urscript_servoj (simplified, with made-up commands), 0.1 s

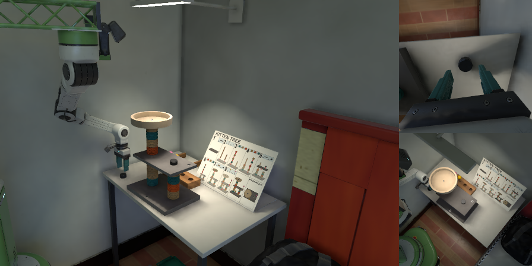R joints -111 56 112 73 -60 -62 -1, 525 381 786, 0 0 -100, -43 90 0, 58. Torso joints 594. Base. Camera 299 -1257 1541, 38 87 -31, 92 -39 4
servoj([-1.9459, 0.9848, 1.9563, 1.2776, -1.0514, -1.0881, -0.0198])
rq_move(99)
set_torso([0.594])
set_base([0.000, 0.000, 0.0000])

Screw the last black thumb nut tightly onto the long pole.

servoj([-1.9370, 0.9647, 1.9554, 1.2381, -1.0469, -1.0687, -0.0011])
